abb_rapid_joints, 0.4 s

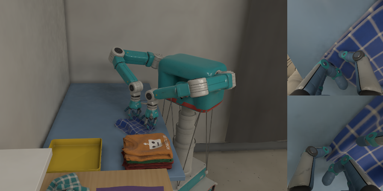R joints 99 48 -105 115 90 -60 90, 397 -147 14, 2 0 -100, 100 -8 2, 25, tips 0 -19 123, -17 0 79, 0 19 123, -98 0 106. L joints 99 24 -97 94 96 -67 -97, 410 8 14, 1 0 -100, 100 -9 1, 25, tips 0 19 123, -17 0 79, 0 -20 123, -98 0 106. Torso joints 354. Base. Camera 1446 894 786, -68 -63 -38, -69 72 4
T_ROB_R: MoveAbsJ [99.1,48.0,-104.6,115.5,89.6,-60.1,90.0], vmax, fine, tool0;
T_ROB_R: g_MoveTo 25.0;
T_ROB_R: Set_thumb [0.0,-19.1,123.2];
T_ROB_R: Set_index [-17.3,0.0,78.9];
T_ROB_R: Set_middle [0.0,19.3,123.4];
T_ROB_R: Set_ring [-98.1,0.0,106.4];
T_ROB_L: MoveAbsJ [99.3,24.3,-96.7,94.2,95.6,-66.6,-97.5], vmax, fine, tool0;
T_ROB_L: g_MoveTo 25.5;
T_ROB_L: Set_thumb [0.0,19.1,123.0];
T_ROB_L: Set_index [-17.1,0.0,79.3];
T_ROB_L: Set_middle [0.0,-19.7,123.4];
T_ROB_L: Set_ring [-98.1,0.0,106.3];
Set_torso [353.9];
Set_base [0.0,0.0,0.0];

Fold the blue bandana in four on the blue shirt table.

T_ROB_R: MoveAbsJ [99.0,47.9,-104.7,115.3,89.5,-60.0,90.0], vmax, fine, tool0;
T_ROB_R: g_MoveTo 23.4;
T_ROB_R: Set_thumb [0.0,-18.8,123.2];
T_ROB_R: Set_index [-17.3,0.0,79.5];
T_ROB_R: Set_middle [0.0,18.7,123.3];
T_ROB_R: Set_ring [-97.8,0.0,106.4];
T_ROB_L: MoveAbsJ [99.1,24.1,-96.9,94.0,95.7,-66.6,-97.6], vmax, fine, tool0;
T_ROB_L: g_MoveTo 2.5;
T_ROB_L: Set_thumb [0.0,4.4,121.6];
T_ROB_L: Set_index [-17.3,0.0,79.5];
T_ROB_L: Set_middle [0.0,-10.7,122.4];
T_ROB_L: Set_ring [-98.3,0.0,106.1];
